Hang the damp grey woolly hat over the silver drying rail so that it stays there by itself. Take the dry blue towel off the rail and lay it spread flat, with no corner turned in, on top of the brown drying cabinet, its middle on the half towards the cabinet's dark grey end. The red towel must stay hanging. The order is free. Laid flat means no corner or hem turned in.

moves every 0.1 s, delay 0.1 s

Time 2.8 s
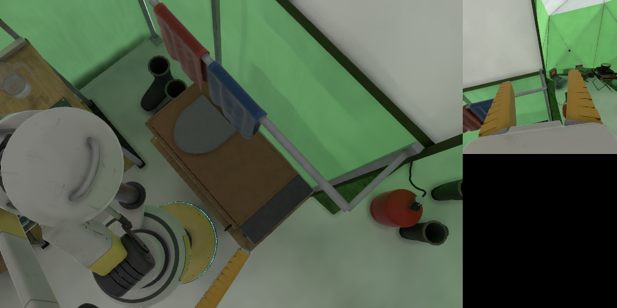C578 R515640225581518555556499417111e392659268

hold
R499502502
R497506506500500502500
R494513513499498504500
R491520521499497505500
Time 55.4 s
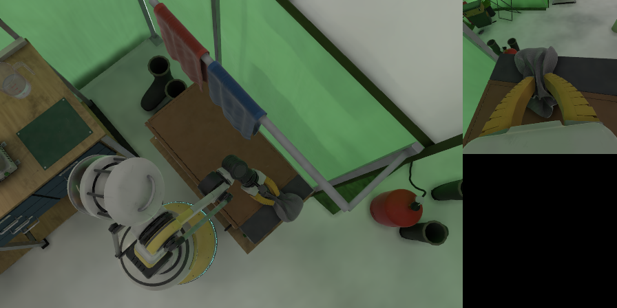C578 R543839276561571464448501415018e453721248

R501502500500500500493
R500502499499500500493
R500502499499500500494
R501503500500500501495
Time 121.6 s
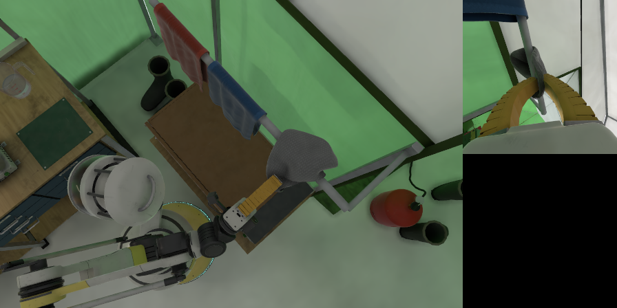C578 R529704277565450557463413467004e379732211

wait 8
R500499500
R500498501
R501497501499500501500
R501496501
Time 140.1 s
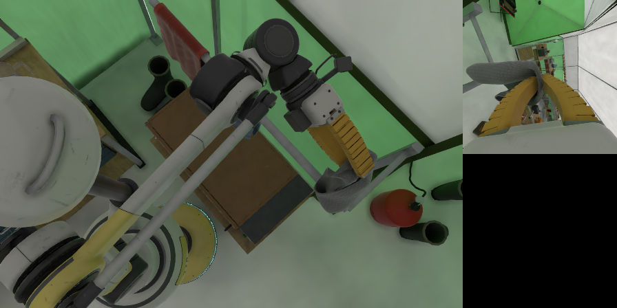C578 R555644272563534430523406475004e439619235

hold
hold
hold
hold
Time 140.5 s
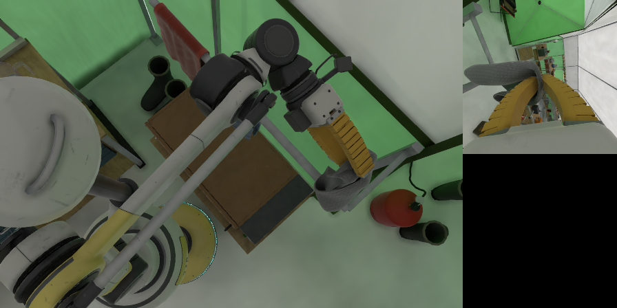C578 R555644272563534430523406475004e439619235

hold
hold
hold
hold
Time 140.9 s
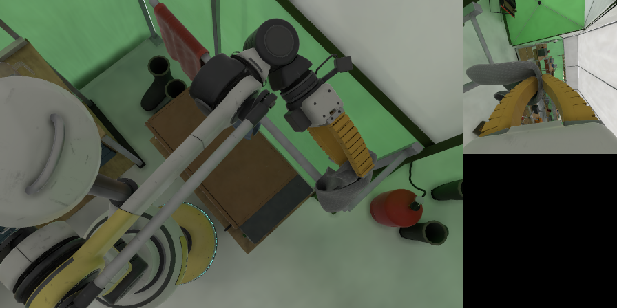C578 R555644272563534430523406475004e439619235

hold
hold
hold
hold
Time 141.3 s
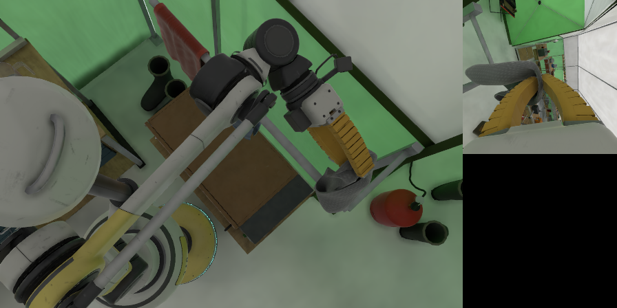C578 R555644272563534430523406475004e439619235

hold
hold
hold
hold
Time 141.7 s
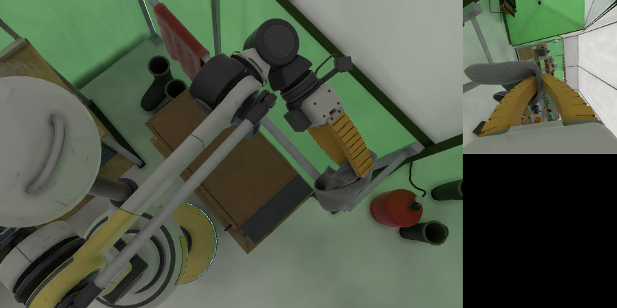C578 R555644272563534430523406475004e439619235

hold
hold
hold
hold
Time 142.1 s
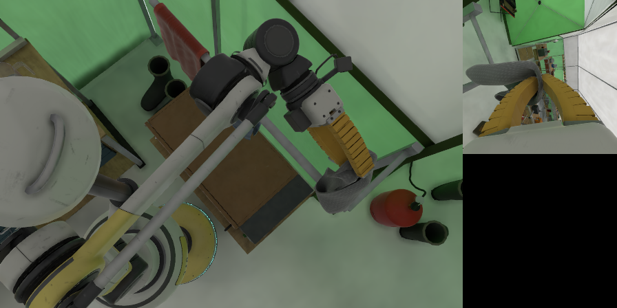C578 R555644272563534430523406475004e439619235

hold
hold
hold
hold
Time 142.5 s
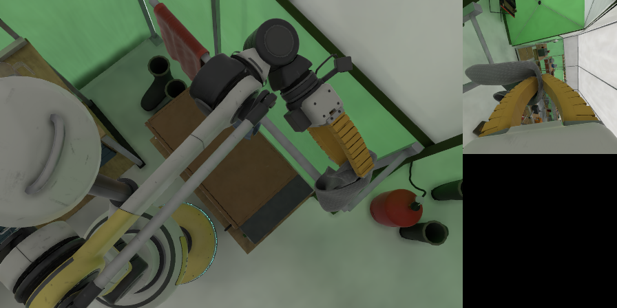C578 R555644272563534430523406475004e439619235

hold
hold
hold
hold
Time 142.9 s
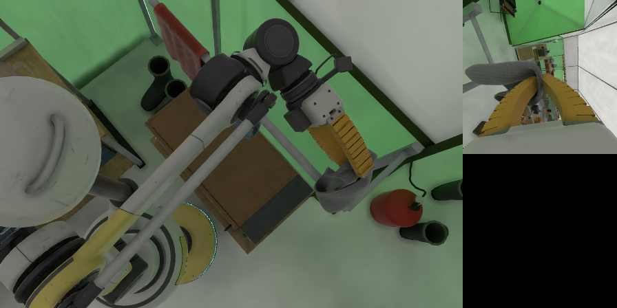C578 R555644272563534430523406475004e439619235

hold
R499503501
R498508502
R497515503
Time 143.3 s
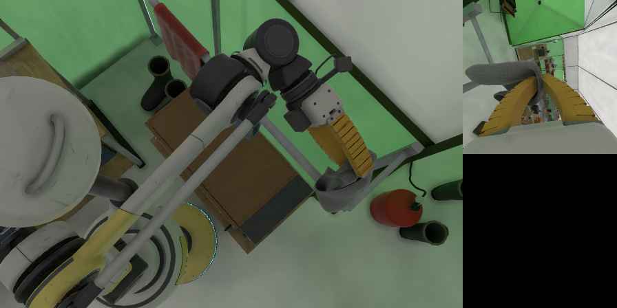C578 R555644272563534430523406475004e439619235

R496521504501501500500
R495525504
R495526504501501500500
R495527504
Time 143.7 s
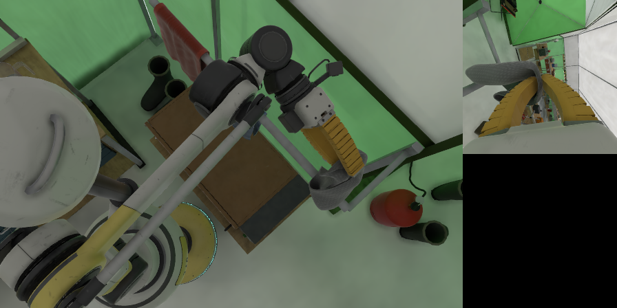C578 R553652274562534430523406475004e440619236

R495526505
R494524506
R494521507502501501500
R494519507503501502500
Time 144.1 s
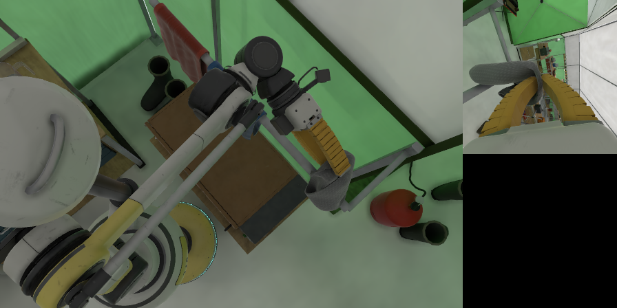C578 R551663276562534430522406474004e441620238

R494517506503500502500
R494516507503500502500
R492515508504500503500
R492513510504500503500
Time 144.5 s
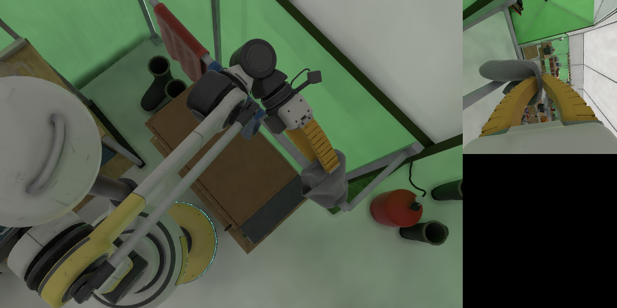C578 R549670279561538431525407471004e442620240

R491513510504500503500
R491512510504501503500
R490513511504501503500
R491512511504500503500
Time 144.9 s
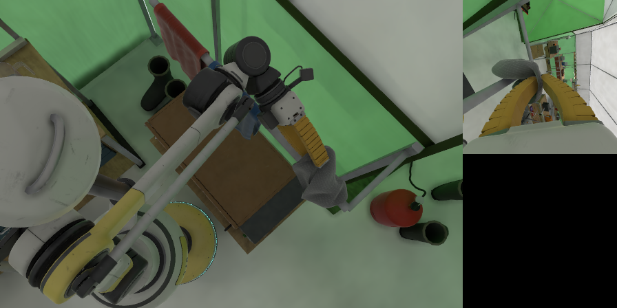C578 R545676283559544433529410467004e442620241

R490512512504500503500
R490511511504500503500
R490511511504500503500
R490511512504500504500
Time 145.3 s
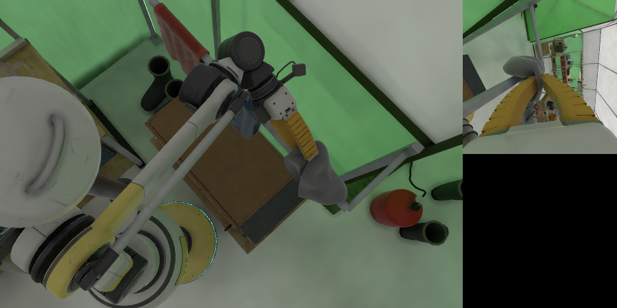C578 R541681287558550435532413462004e442621242

R490510512504501503500
R490510512504501503500
R490510511503500503500
R491508510503500503500
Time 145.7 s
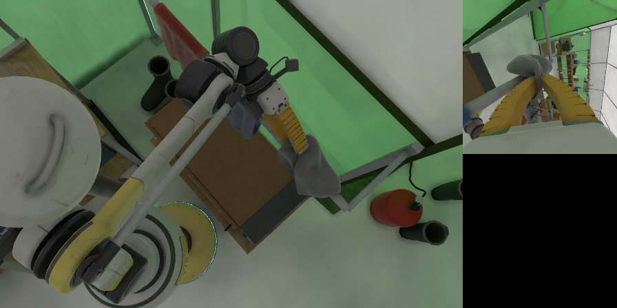C578 R537685292555555438536417458004e442621244

R491507510503500502500
R494505508503500502500
R496504505
R498502502
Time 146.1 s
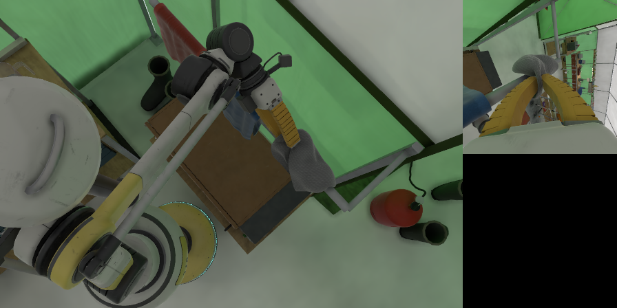C578 R533688296553559440539420455004e442621245

hold
hold
hold
hold
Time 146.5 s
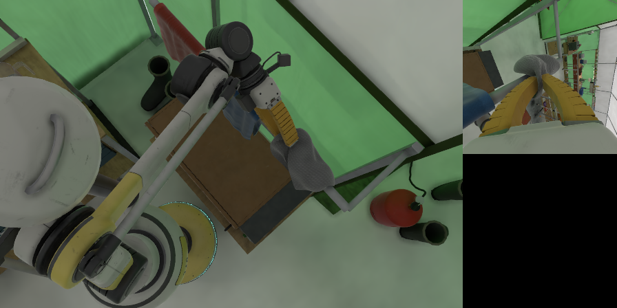C578 R533689297553560440540420455004e442621245

hold
hold
hold
hold
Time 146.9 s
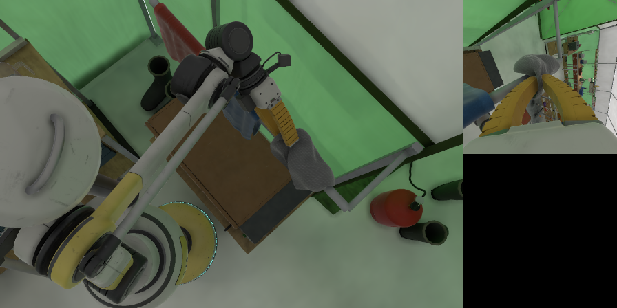C578 R533689297553560440540420455004e442621245

R500500500500500500519
hold
hold
hold
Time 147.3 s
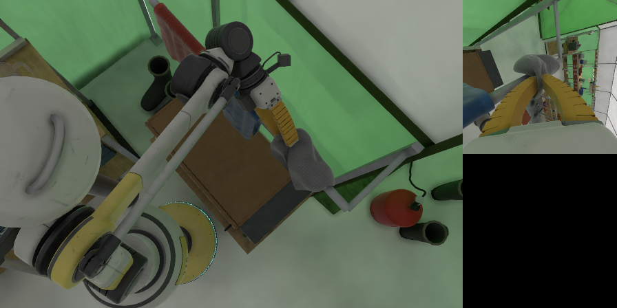C578 R533689297553560440540420455004e442621245

hold
hold
R500500500500501500497
hold
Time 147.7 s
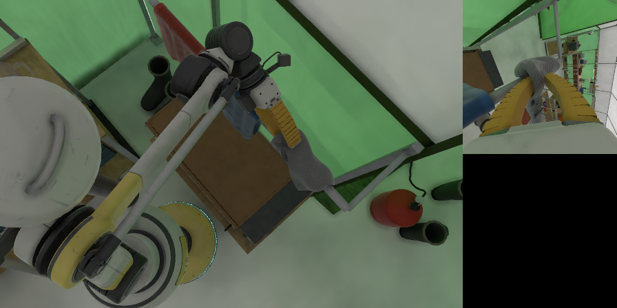C578 R533689297553560440540420455022e442621245

R500500500500500500508
hold
hold
hold
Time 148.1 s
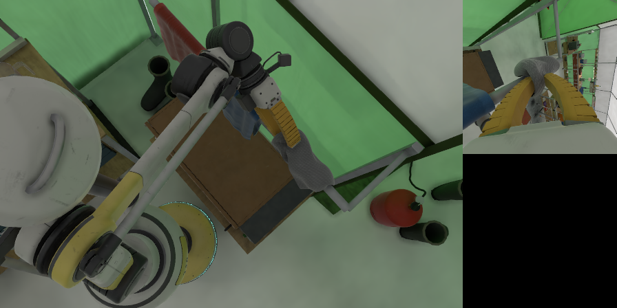C578 R533689297553560440539420455021e443621245

hold
hold
hold
hold
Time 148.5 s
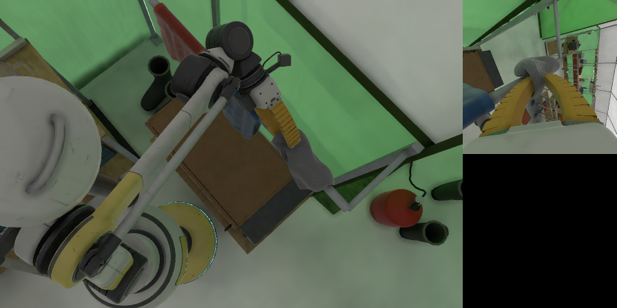C578 R533689297553560440539420455021e443621245

hold
hold
hold
hold
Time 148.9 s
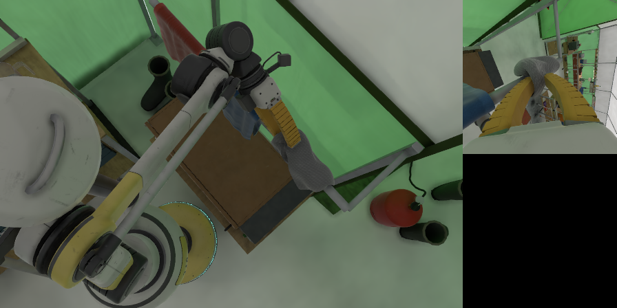C578 R533689297553560440539420455021e443621245

hold
hold
hold
hold
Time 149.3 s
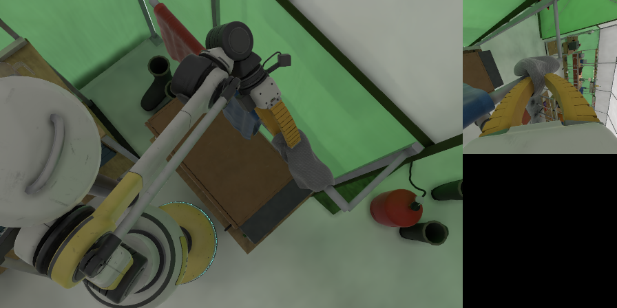C578 R533689297553560440539420455021e443621245

hold
hold
hold
hold
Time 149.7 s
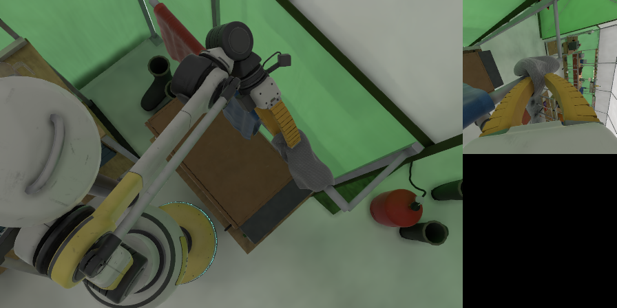C578 R533689297553560440539420455021e443621245

hold
hold
hold
R500499501500500500514
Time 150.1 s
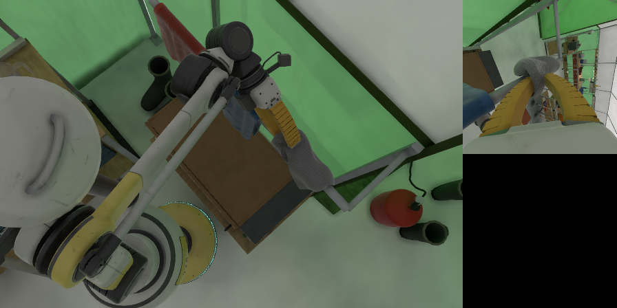C578 R533689297553560440539420455021e443621245

R499498501
R498496502
R496495503501500501500
R495494505
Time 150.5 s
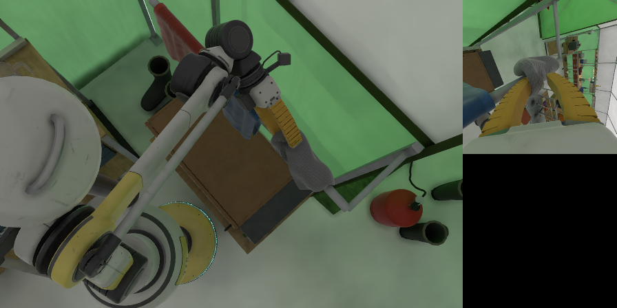C578 R533688297553560440539420455035e442621245

R494494506501500501500
R494494508501500502500
R493495508502500502500
R493496509503500502500
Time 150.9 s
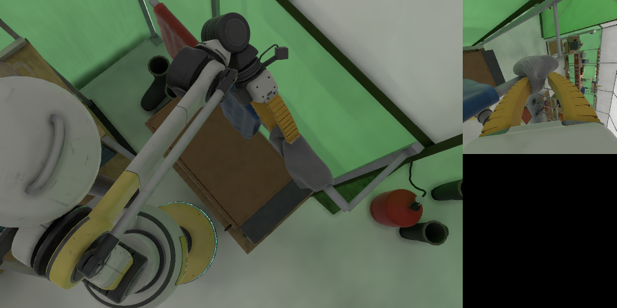C578 R530686300552562441541422453035e442621245

R492496509503500502500
R491497510503500503500
R491496510503500503500
R491496510503500503500
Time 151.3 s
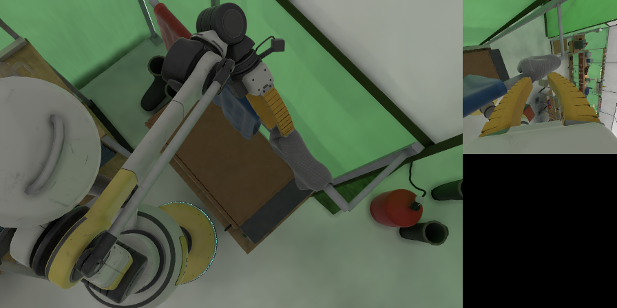C578 R527684303550566444544425450035e441621245

R492495509502500502500
R493495509502500502500
R494495508
R495496505501500501500
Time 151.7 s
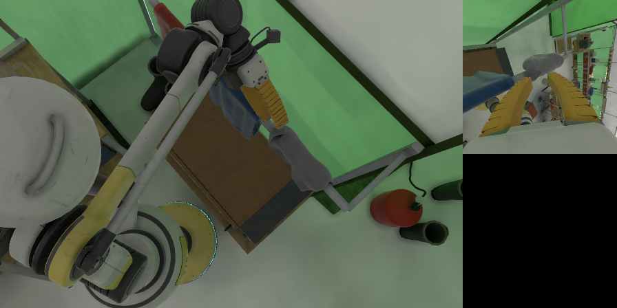C578 R523682307547570446546428448035e441621245

R497498503
hold
R500500501
hold
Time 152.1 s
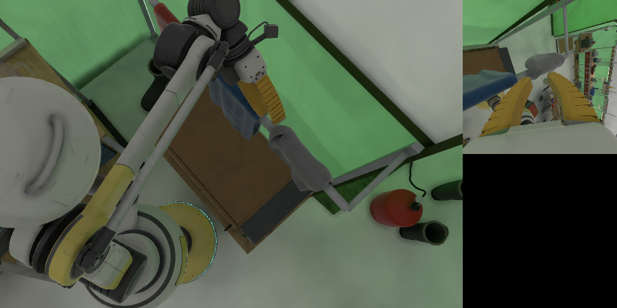C578 R522681309547570447547429447035e441621246

hold
hold
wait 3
R498497498500498499500
R495492495499496497500
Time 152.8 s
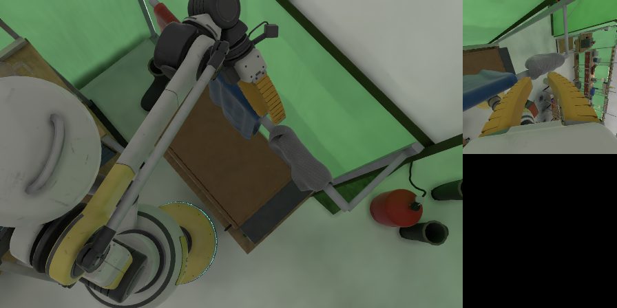C578 R522681309547570447547429447035e441621246

R491485490498494493500
R488480486497491489500
R487476480496488485500
R487474475494486482500
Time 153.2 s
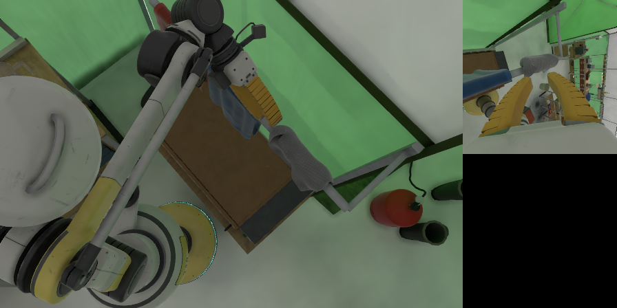C578 R519676306557565449544424453035e436619238

R490476470493486479500
R493480469493486478500
R496482466492487476500
R498483465491488475500
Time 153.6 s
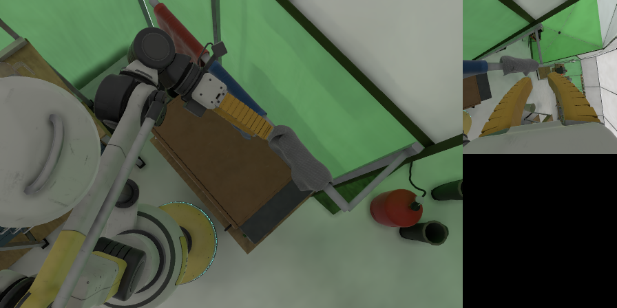C578 R515666295581541459529410467035e428619217

R499484466490490475500
R500486469490492475500
R501486473489495474500
R501487477488498475500
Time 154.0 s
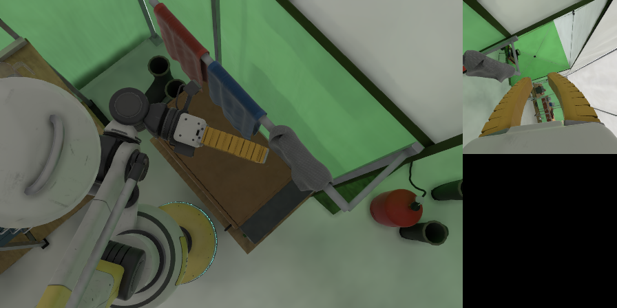C578 R514659281595506470500402482035e423622200

R501487482487500476500
R502488485486502476500
R502490487486504479500
R502492490488505484500
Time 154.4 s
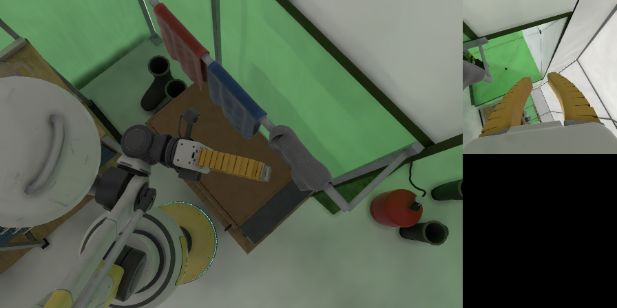C578 R515654272591467474466406499035e422621203

R501494492491505489500
R500496494494504493500
hold
hold
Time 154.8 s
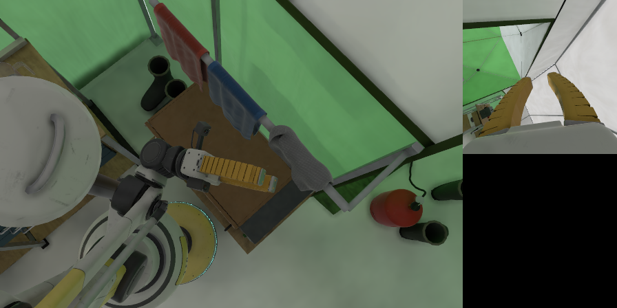C578 R515651269582448474450414515035e424619213

R500500500500500500500
hold
hold
R500502500
R500505500e501504502
